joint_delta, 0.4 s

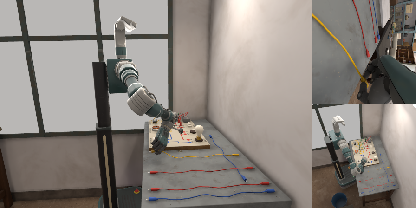R joints 1 71 -45 118 55 -112 130, 162 -364 845, -62 17 -77, -17 -98 -9, 0, tips 18 36 106, 19 59 108, 6 43 67, -10 40 60, -21 39 54. Torso joints 788. Base. Camera -76 -1246 1323, 27 94 -22, 96 -28 -2

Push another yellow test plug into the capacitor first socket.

R572625578553616530209500t501508496i501491495m500501496r500501497l500501498 B500500500
